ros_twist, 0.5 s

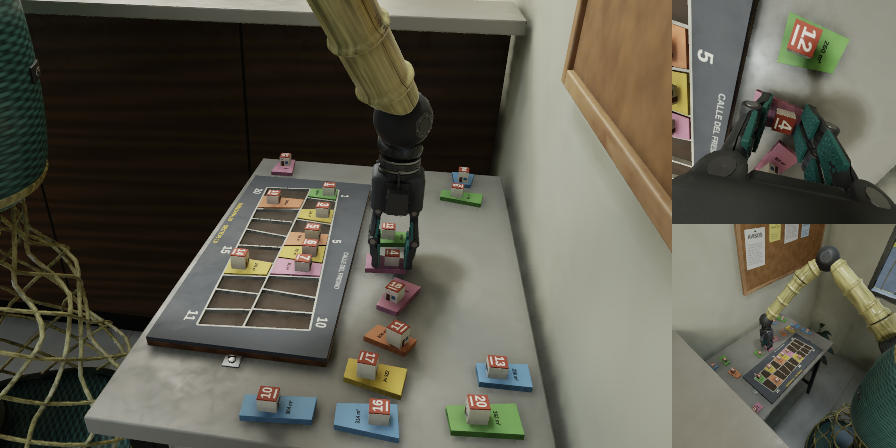R 752 -319 29, -1 0 -100, 94 -33 -1, 40. Base. Camera 457 -1090 541, 22 84 -49, 97 -24 1

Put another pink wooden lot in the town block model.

twist: {linear: {x: 0.000, y: -0.001, z: 0.000}, angular: {x: 0.00, y: 0.00, z: 0.00}}
gripper: {position: 0.000}
cmd_vel: {linear: {x: 0.000, y: 0.000}, angular: {z: 0.000}}
